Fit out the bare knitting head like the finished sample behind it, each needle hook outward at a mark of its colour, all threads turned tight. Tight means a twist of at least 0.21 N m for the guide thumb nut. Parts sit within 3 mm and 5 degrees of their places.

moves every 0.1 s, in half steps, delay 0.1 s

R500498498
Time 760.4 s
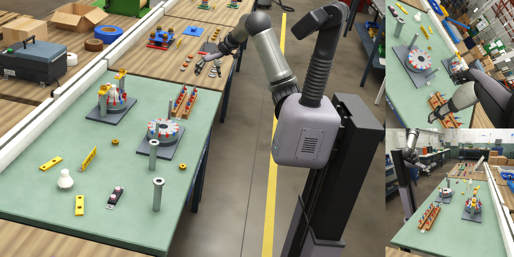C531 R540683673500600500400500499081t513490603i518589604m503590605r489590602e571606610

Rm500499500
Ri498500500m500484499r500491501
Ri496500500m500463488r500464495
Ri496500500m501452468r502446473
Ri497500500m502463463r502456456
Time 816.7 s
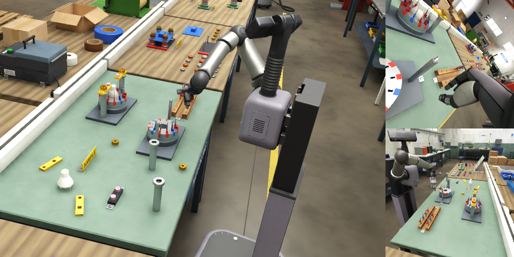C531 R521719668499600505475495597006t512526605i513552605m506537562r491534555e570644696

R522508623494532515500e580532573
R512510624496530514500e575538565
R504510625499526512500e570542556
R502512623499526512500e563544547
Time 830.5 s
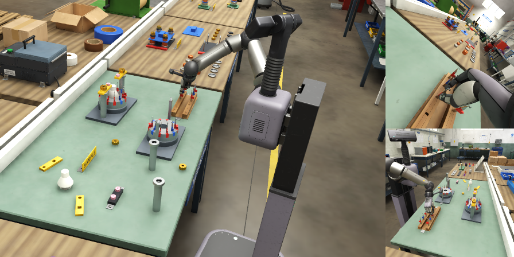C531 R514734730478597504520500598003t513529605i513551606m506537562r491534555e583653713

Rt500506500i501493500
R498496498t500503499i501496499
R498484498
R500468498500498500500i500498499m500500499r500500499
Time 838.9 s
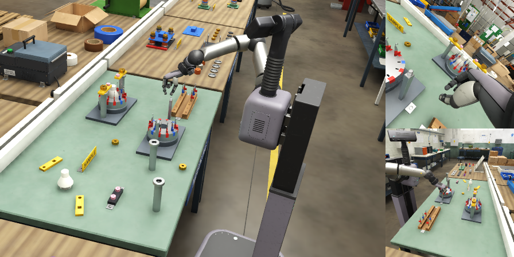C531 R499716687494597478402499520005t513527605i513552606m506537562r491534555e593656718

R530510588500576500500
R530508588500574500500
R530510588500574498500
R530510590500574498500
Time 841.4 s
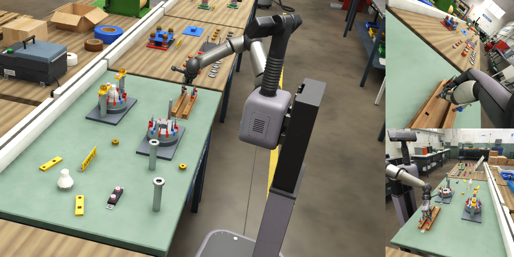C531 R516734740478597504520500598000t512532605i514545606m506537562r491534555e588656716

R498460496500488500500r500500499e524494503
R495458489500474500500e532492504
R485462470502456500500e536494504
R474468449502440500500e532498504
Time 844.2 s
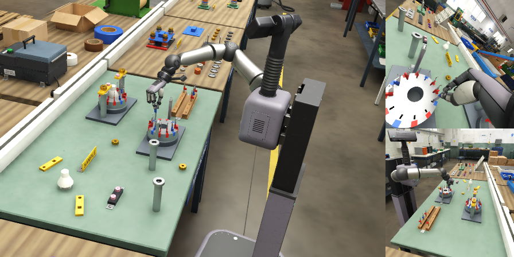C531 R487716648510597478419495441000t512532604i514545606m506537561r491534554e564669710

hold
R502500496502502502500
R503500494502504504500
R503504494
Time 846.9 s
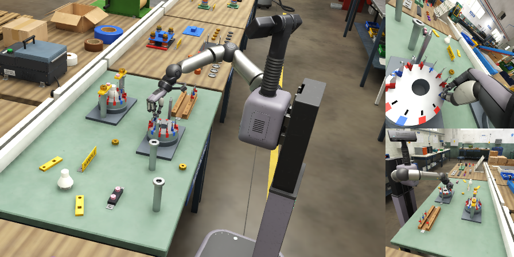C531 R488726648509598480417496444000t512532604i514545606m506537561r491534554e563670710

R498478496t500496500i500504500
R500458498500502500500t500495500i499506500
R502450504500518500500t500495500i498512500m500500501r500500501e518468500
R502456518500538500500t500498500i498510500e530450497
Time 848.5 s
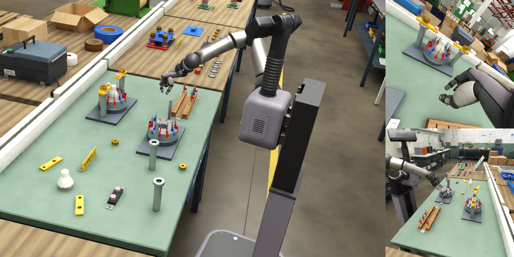C531 R495719697485597483420499560006t512526604i513552605m506537562r491534555e587648710

R578508577500576498500
R586508574500574498500
R594508573500570498500
R596512573500566500500e551506512
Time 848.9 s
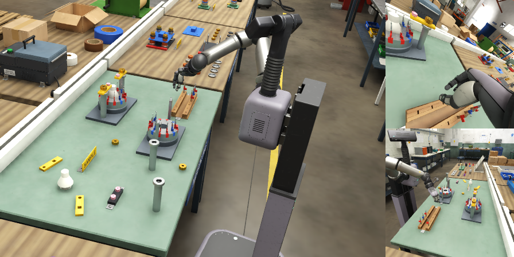C531 R508721712479597491457499590006t512526604i513552605m506537562r491534555e594646710

R587516564498568500500e535508510
R573522552498570500500e509506505
R547532533498562498500
R525542515500546498500
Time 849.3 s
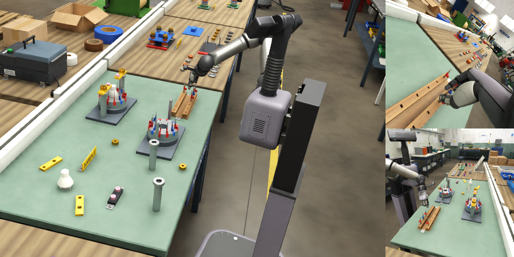C531 R524724725476597500499500600006t512526604i513552605m506537562r491534555e601647712

R508548505500526498500
R502548500
R502532498
hold
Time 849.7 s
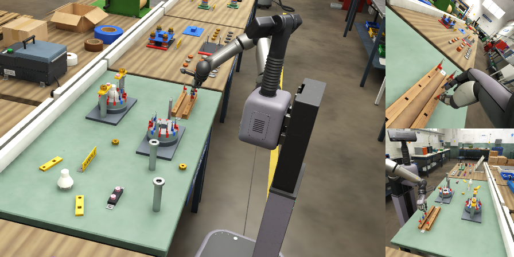C531 R527732727478597504520500598006t512526604i513552605m506537562r491534555e595648712

R500502496
hold
hold
Rt500504500i500496500
Rt500505500i500495500
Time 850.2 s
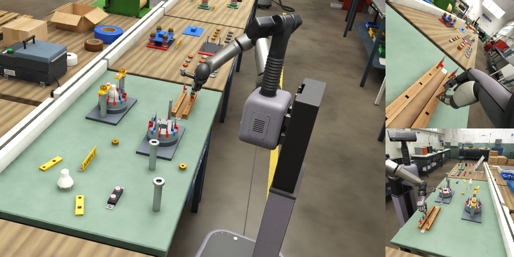C531 R528734727478597504520500598006t512526604i513552605m506537562r491534555e594648712

Rt500505500
Rt500505500i501494500
Rt500505500i501495500
Rt500505500i501495499
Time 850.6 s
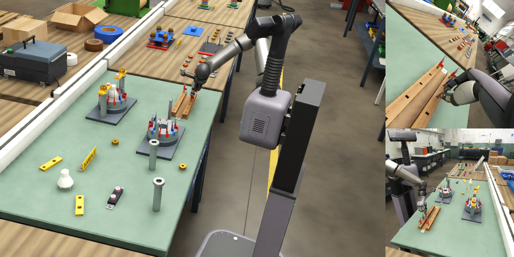C531 R528734727478597504520500598000t512532605i513547606m506537562r491534555e594648712

Rt500501499i500497499
Rm500500499
R500496498r500500499
R500484498
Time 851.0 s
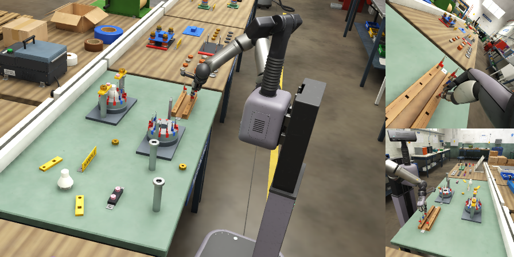C531 R528734727478597504520500598000t512532605i514545606m506537562r491534555e594648712

R500468498
R498460496500492500500e528492499
R493456491502480500500e534494500
R477456469502462500500e530494497
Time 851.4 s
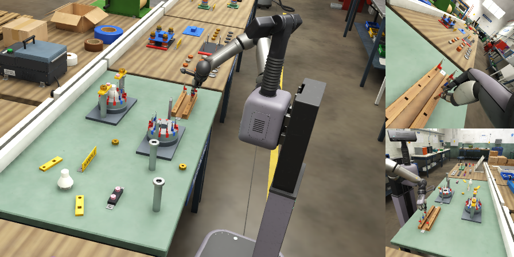C531 R527730727478597504519500598000t512532604i514545606m506537561r491534554e596647712

R458456447502448500500e517490492
R442456425502446500500e495484487
R431458414502448500500e478482481
R428460407502448500500e470482481
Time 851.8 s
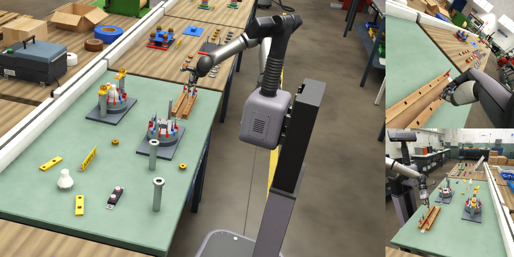C531 R521722719477597499491499600000t512532604i514545606m506537561r491534554e599645710

R430462406500444500500
R435462402500440502500
R441464399500438502500
R446464393500436502500e479496490
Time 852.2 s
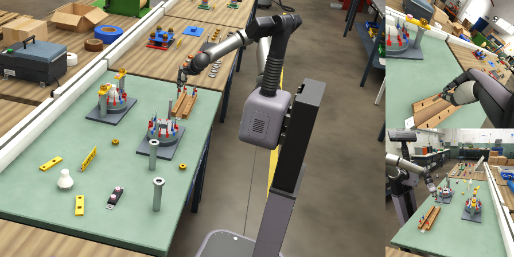C531 R508715702479597492457498590000t512532604i514545606m506537561r491534554e594642707

R452462390500434502500e479498492
R458462389500434502500e479500494
R466462388502436502500e477498491
R471468384500438502500e471500491
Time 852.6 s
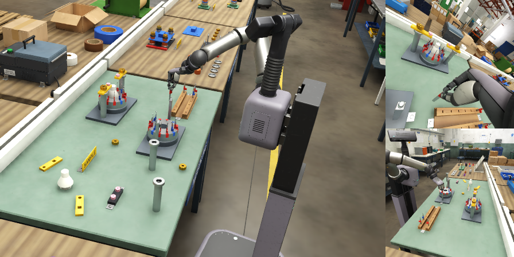C531 R499708682483597484424498565000t512532604i514545606m506537561r491534554e589641704

R473476384500438502500e465504492
R476494393500434502500e460516500
R480514409500432502500
R485536434498432502500
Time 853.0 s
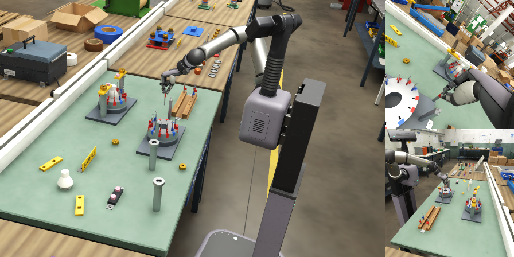C531 R495704661490597480405497530000t512532604i514545606m506537561r491534554e583642703

R491552459498438502500
R496554481498458502500
R499546492500478502500
R500528496
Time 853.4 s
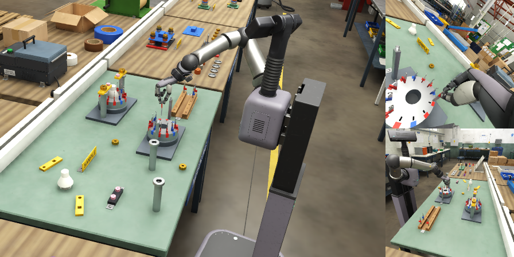C531 R493712652498597476400496493000t512532604i514545606m506537561r491534554e576650706

hold
R500502498500500500500
hold
hold
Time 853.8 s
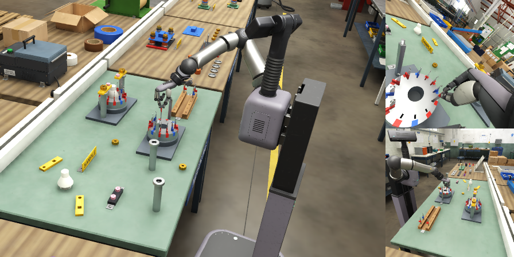C531 R493716652498597476401495489000t512532604i514545606m506537561r491534554e575651707

R500498498500494502500
R500500498502486504500
R502500498502482504500
R502500498502482504500
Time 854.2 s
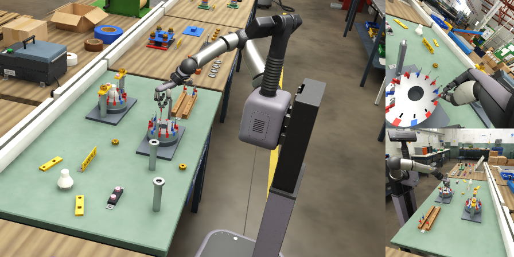C531 R493716652498597476401494486000t512532604i514545606m506537561r491534554e575652708

R500504498500488502500
R500508496
R500512496
R500516496
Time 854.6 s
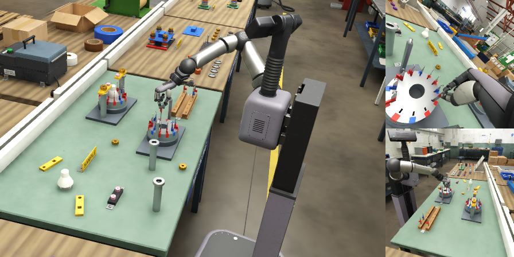C531 R493717652498597476403493478000t512532604i514545606m506537561r491534554e575655710

R502524498e494510503
R500530498
R500534498
R500532498
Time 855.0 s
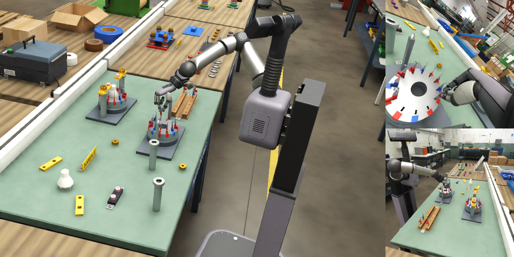C531 R493721652498597476403493478000t512532604i514545606m506537561r491534554e573656710

R500524496
R500514498
R504506498
R506502501
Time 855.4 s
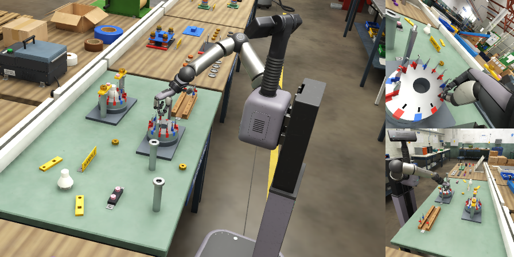C531 R493726652498597476403493478000t512532604i514545606m506537561r491534554e572657709

Rt501502500
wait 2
R500500498t500499500
Rt500497500i500501499r500500501
R498500496t500494500i500504499m499500501
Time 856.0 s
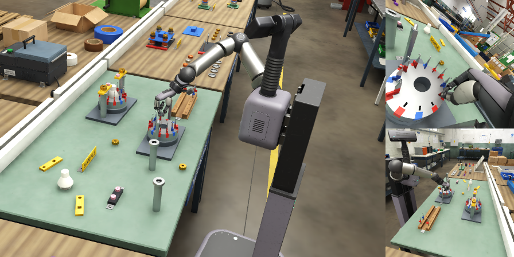C531 R493726652498597476403493478000t513533604i513546606m506537561r491534554e572657710

R498496496t500494500i499506499
R498478498i499506500
R498458498502498500500i499503500
R500436502504492500500
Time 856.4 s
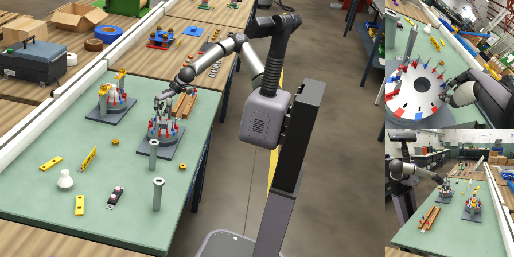C531 R493725652498597476403493478004t513527604i513551605m505537562r491534555e572657709

R501424512508482501500
R503424541514468504500
R504436575518458504500e530546542
R507462601518458504500e531558546
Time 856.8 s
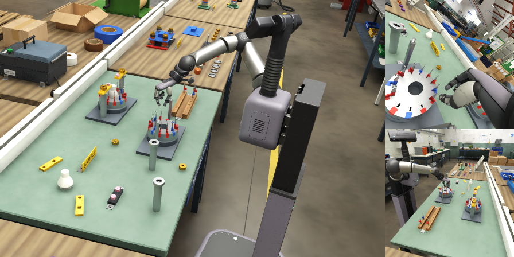C531 R493715654499598480405493471005t513527604i513552605m505537562r491534555e576657712

R507488616515462506500
R509508620513466506500
R509518620513466506500
R513520618515466508500
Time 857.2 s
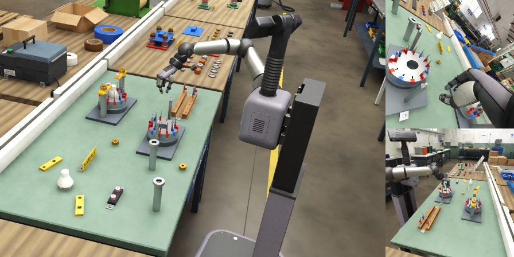C531 R494709676500600490417495445005t513527604i513552605m505537562r491534555e582667720

R515520616515466508500
R523520617513466510500
R529520616513466510500
R535522615513466510500
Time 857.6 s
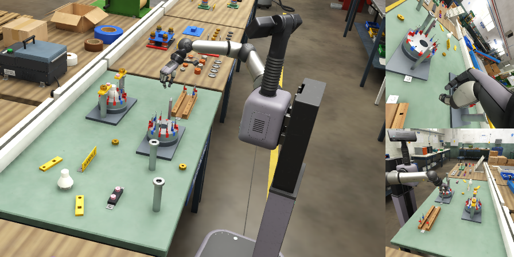C531 R497713698496600498430496428005t513527604i513552605m505537562r491534555e586674723

R540522613513466510500e521530510
R546520610511466511500
R550520610511466511500
R554520609509470511500
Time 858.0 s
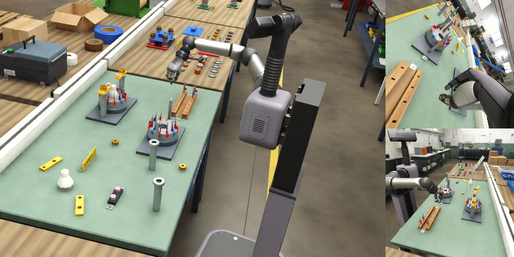C531 R503717720489599504447497415005t513527604i513552605m505537562r491534555e590679725

R554522607507472509500
R553526605507472511500
R549532598509470511500
R536542570507472511500
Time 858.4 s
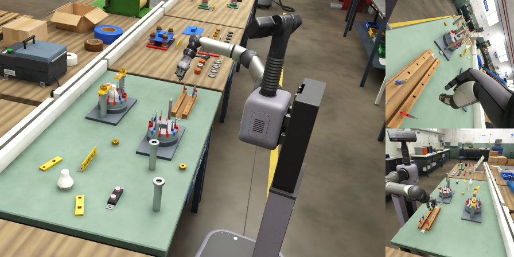C531 R513721740482598505464498407005t513527604i513552605m505537562r491534555e591682726

R522550539505476509500
R509552513503484506500
R502548502
R500530498
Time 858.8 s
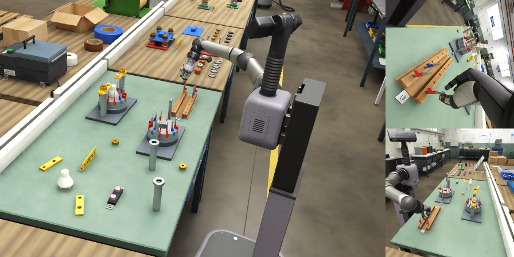C531 R518730750475597504479499402005t513527604i513552605m505537562r491534555e588685726

hold
hold
hold
R500498498t500504500i500497500
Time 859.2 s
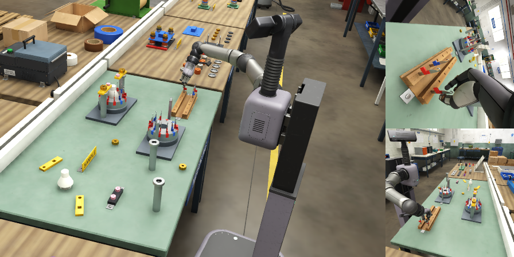C531 R518734750474597505480499402005t513527604i513552605m505537562r491534555e588687726

Ri500496500
Rt500504500
Rt500504500i501496500
Rt500504500i501496500
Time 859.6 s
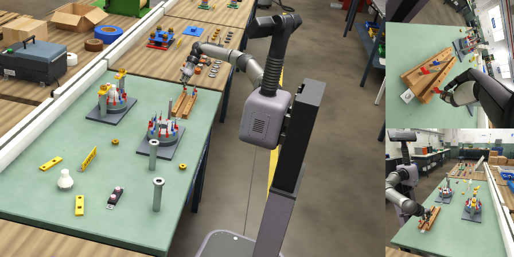C531 R518734750474597505480500402000t513530604i513548605m505537562r491534555e588687726

Rt500504500i501496500
hold
Rt500500499i500499499
R500496498m501499499
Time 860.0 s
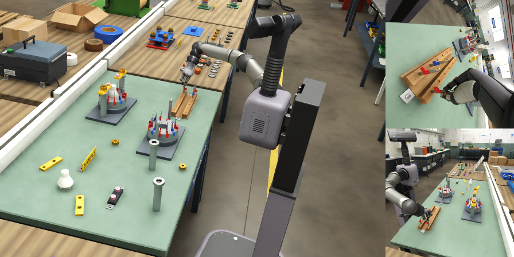C531 R518734750474597505480500402000t513533605i514546606m505537562r491534555e588687726

R500484498r500500499
R500468496t500501500
R501456492500494500500m500500499
R500452484500484500500
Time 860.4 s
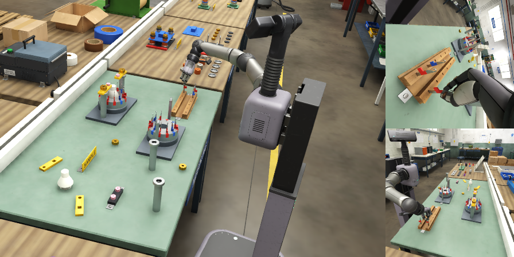C531 R517731750474597505480500402000t513532604i514546605m506536561r491534554e588686726

R493446457498474500500e489486495
R486444426498468500500e496486498
R481442401498468500500e504484498
R480444389498470500500
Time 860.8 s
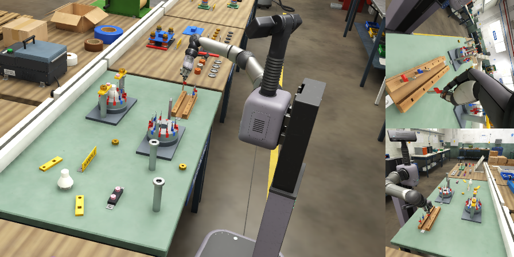C531 R516721741474597500496499400000t513532604i514546605m505537561r491534554e587683725

R481448385498470500500
R479450385498466500500
R479450385496464500500
R477450385496462498500
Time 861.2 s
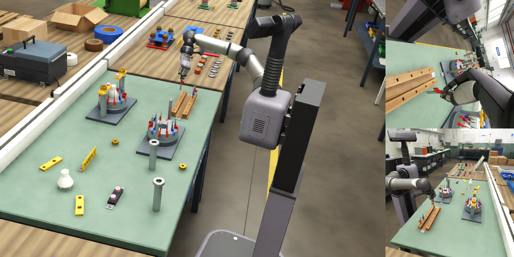C531 R512712720475597494517498401000t513532604i514546605m505537561r491534554e586679725

R476450387496462498500
R478450387498462500500e450480476
R479450385496462500500e447482472
R479450385496462500500e442480465
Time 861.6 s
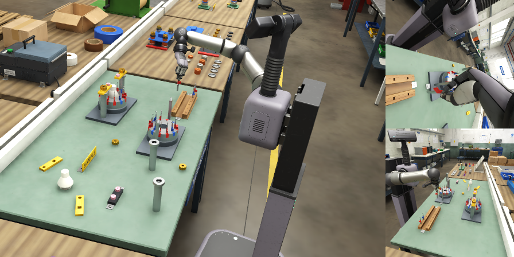C531 R508703699478597486540496408000t513532604i514546605m505537561r491534554e578675721

R477450385496462498500
R477450385498462498500
R477452383498462498500
R479460383498460500500
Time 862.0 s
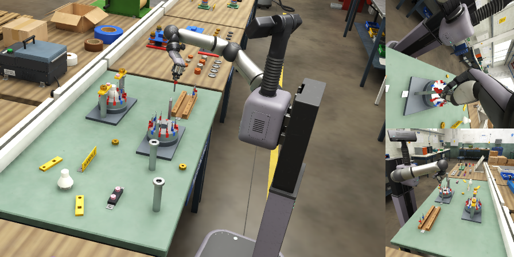C531 R504694678484597480561494421000t513532604i514546605m505537561r491534554e567670713

R479480383498454498500
R478508389496448498500
R480552411496444496500
R485586438498446498500
